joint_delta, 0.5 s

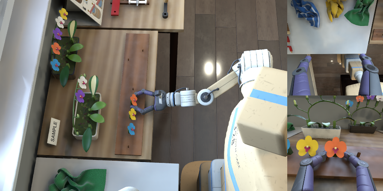R joints -9 28 -30 95 30 -7 116, 466 -327 23, 98 -2 -21, -2 -100 0, 27, tips 0 -22 146, 0 22 146. L joints 141 6 -146 59 -85 64 -150, 453 280 389, 0 0 -100, 0 -100 0, 126, tips 0 75 146, 0 -74 147. Torso joints 496. Base. Camera 322 420 1664, 6 -43 -90, -100 -3 -5

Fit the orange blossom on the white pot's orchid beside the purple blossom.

R502500501501497496500489t500506500i500495500 B500500500
